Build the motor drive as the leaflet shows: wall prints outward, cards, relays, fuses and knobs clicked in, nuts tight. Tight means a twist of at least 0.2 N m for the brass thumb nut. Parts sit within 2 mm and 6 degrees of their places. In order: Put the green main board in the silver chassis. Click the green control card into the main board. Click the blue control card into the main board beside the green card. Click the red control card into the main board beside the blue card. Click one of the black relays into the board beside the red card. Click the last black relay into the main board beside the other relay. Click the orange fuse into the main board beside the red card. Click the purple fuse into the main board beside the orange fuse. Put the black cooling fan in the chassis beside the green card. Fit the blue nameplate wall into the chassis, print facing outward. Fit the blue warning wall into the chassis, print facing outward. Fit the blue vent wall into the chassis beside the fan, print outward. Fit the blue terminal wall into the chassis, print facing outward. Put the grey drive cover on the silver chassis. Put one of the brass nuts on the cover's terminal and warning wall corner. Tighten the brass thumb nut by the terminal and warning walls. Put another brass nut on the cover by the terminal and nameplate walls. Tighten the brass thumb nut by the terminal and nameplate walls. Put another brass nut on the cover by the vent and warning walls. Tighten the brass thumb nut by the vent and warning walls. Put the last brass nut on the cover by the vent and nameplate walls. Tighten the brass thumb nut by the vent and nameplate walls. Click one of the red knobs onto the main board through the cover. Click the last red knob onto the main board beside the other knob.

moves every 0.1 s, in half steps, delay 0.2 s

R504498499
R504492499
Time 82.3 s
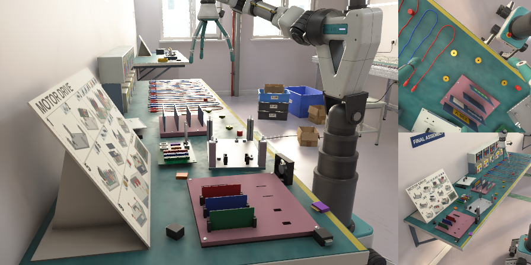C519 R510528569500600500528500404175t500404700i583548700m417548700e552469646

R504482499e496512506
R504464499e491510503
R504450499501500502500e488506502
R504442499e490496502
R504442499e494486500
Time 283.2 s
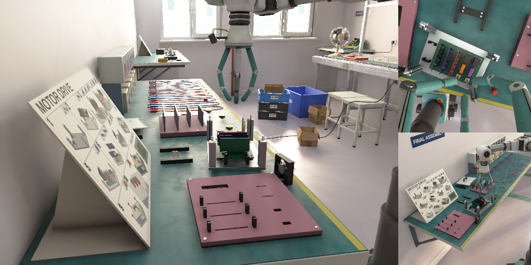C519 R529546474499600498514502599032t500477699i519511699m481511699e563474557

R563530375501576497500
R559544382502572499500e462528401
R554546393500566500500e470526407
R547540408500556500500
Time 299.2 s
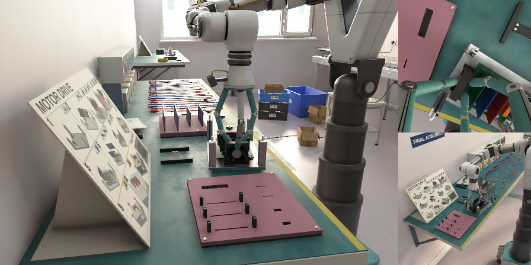C519 R525571445499600498498502600024t500479699i515509699m485509699e506490533

R498464507500506500500t500507499i494496498m506496498
R492472514500510500500t500499501i506504502m494504502
R488482519500516500500
R479488529502524499500t500497501
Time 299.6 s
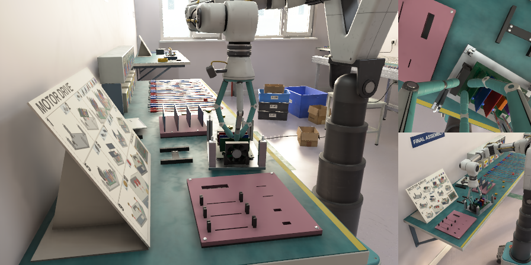C519 R524566446498600498500502600014t500484698i510505698m490505698e505488533

R472492540502532499500
R459490558500544500500
R447490577500556500500
R436488594500568500500
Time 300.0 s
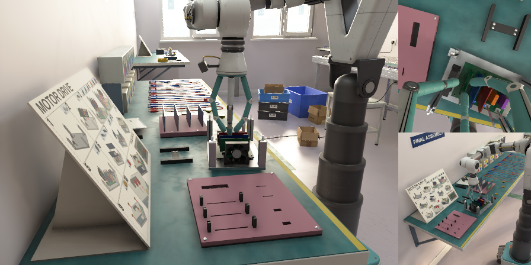C519 R520564451499600498515502599023t500482699i515509699m484509699e505487539

R430486600500574500500
R434486593500570500500
R444488580500562500500
R458490560500546500500
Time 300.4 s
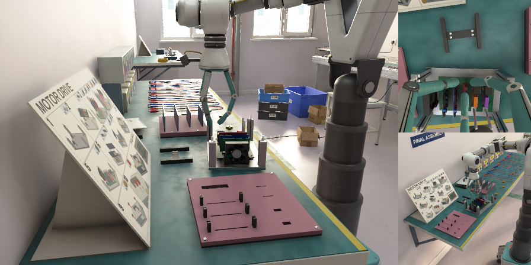C519 R509562467498600498552502585024t500482699i515509699m484509699e507486555

R470492541500532500500
R485494523501518502500
hold
hold
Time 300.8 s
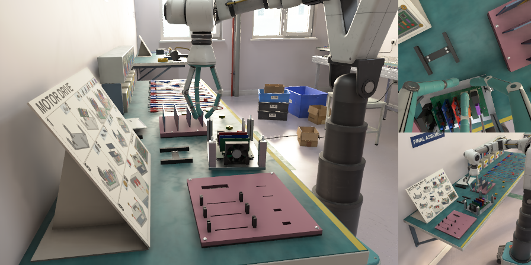C519 R501561478498600498573503568024t500482699i515509699m484509699e510484567

hold
B500498500
B499490500
B497477500
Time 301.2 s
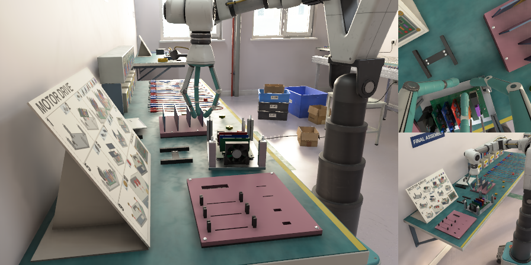C519 R501560479497600499575503566024t500482699i515509699m484509699e510484568

B495462500
B494451500
B493447500
B494451500
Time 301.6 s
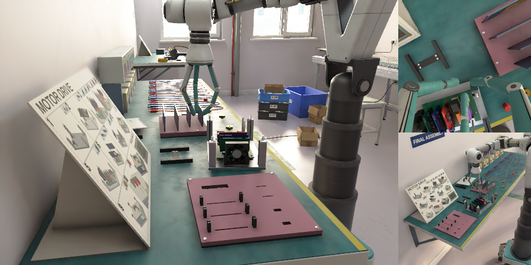C519 R499560488497600500575503567024t500482699i515509699m484509699e509484577

B495462500
R504498488502500499500 B497479500
hold
hold
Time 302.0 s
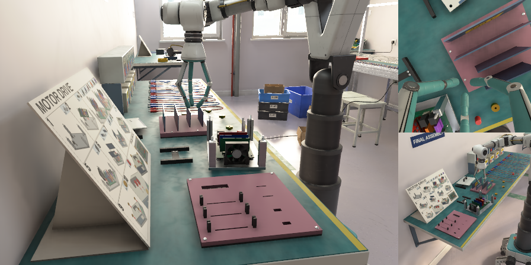C519 R495561512498600498575503566024t500482699i515509699m484509699e505484598

hold
hold
hold
hold
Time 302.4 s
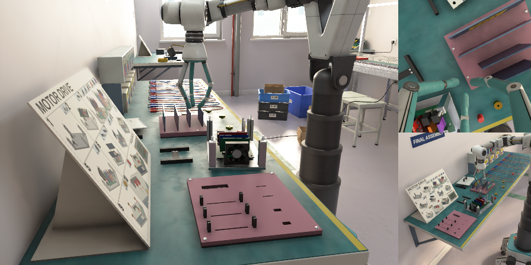C519 R496560507497600500575502567024t500482699i515509699m484509699e504484595

hold
hold
hold
hold
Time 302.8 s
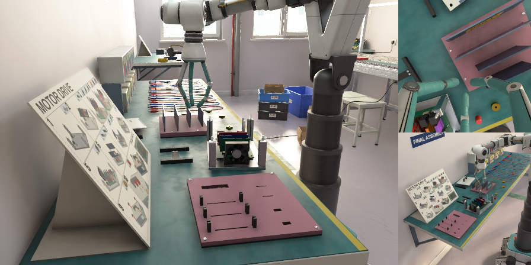C519 R495561510498600499575502566024t500482699i515509699m484509699e505484599

hold
hold
R493496511500510500500
R484492525500520500500
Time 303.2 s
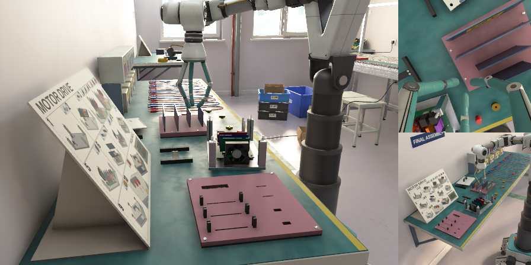C519 R495561510498600499575502566024t500482699i515509699m484509699e505484598

R473488542500532500500
R468486552498540501500
R464488558498542501500
R463490556500542500500
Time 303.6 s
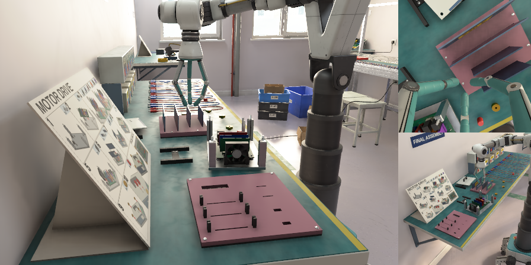C519 R492559514498600499583502556024t500482699i515509699m484509699e506484602

R464494554500542500500
R466498551501542502500
R467510550501538502500
R472520545501534502500
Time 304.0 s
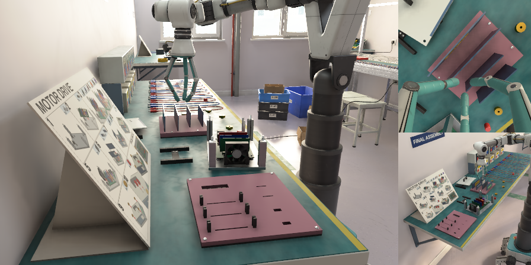C519 R485558524498600499594503533024t500482699i515509699m484509699e509483610

R481530530500524500500
R491532516
R498522505
hold
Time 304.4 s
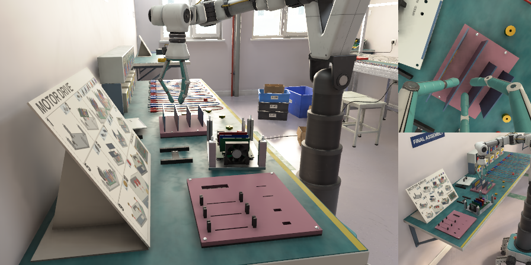C519 R480562532497600500599503515024t500482699i515509699m484509699e512483615

hold
R504498499
hold
R504500499
R504512499499502503500
R504524499
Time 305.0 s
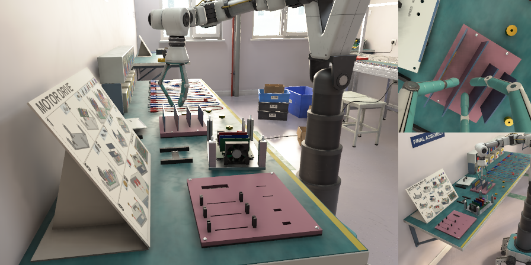C519 R480564532497600500599503515024t500482699i515509699m484509699e513484615

R504532500
R504532499501500502500
R502522499
hold
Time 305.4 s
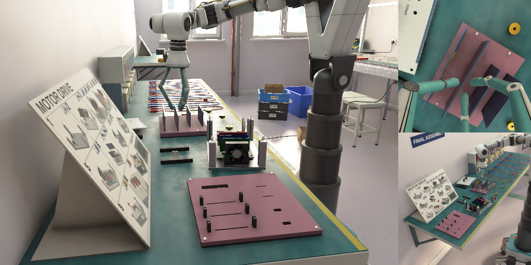C519 R480569532496600499599504514024t500482699i515509699m484509699e513486616

hold
R504498499
hold
Rt500502500i498499500m501499500
R499498498t500505500i496497500m503498500
R497498497
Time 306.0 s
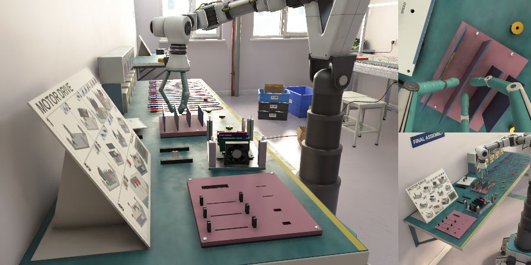C519 R480571532495600500599505514024t500482699i515509699m484509699e514487615

Rt500505500i496497500m503498500
R499496498t500505500i496498500m503498500
Rt500505500i496498500m503498500
Rt500505500i496498500m503498500
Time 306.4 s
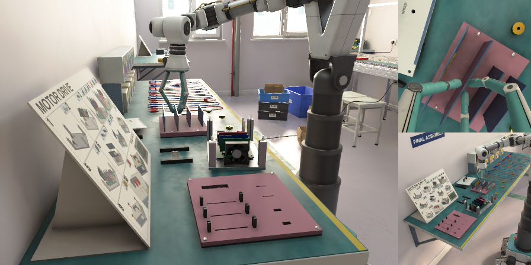C519 R480571532496600500599505514013t500488699i511506699m488507699e513487615

Rt500505500i496498500m503498500
Rt500499500i500499500m503498500
Rt500499500i501500500m504498501
Rm504497500
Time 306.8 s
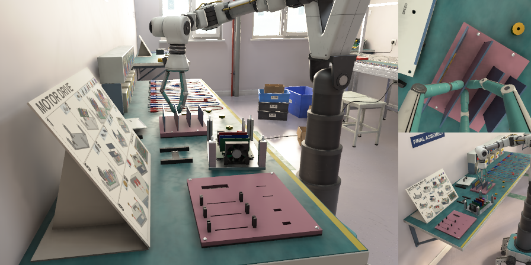C519 R480571532495600500599505514006t500492700i507505700m491506699e513487615

Rm504497500
Rt500506498i493496497m507496497
Rt500519492i478487489m521487489
Rt500529486i466480480m534480479
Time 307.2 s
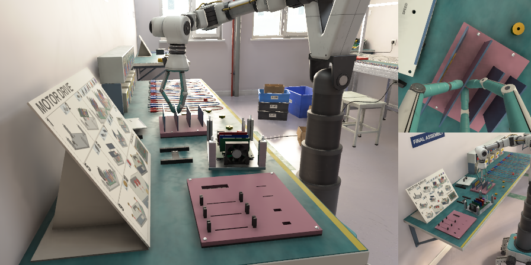C519 R480571532495600500599505514005t500490700i508505700m494504700e513487615

Rt500532484i463478477m537477475
Rt500530485m537477476
hold
Rt500529486
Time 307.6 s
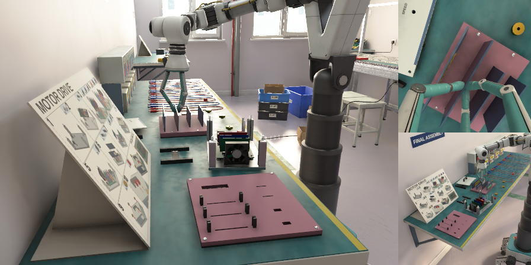C519 R480571532495600500599505514000t500494698i504504698m497504698e513487615

hold
R504494499
R504478499
R503458497
R504434494
R509418490e495468504
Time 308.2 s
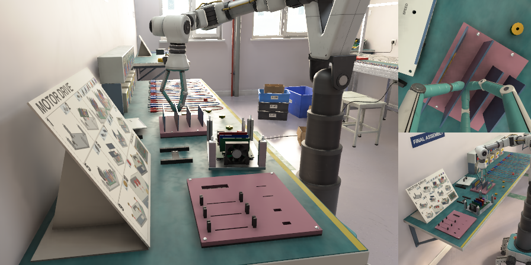C519 R480570532495600499599505514000t500494698i504504698m497504698e513487615

R523416475e489466493
R538424458499502498500
R551440443501504497500
R559454434501504497500
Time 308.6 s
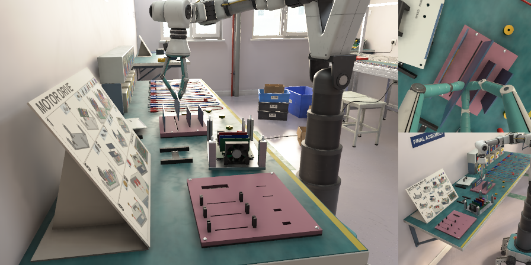C519 R482557530495600499599505514000t500494698i504504698m497504698e512482615

R564466430501504497500
R567474426499504498500
R568478424499504496500
R573480420499504496500
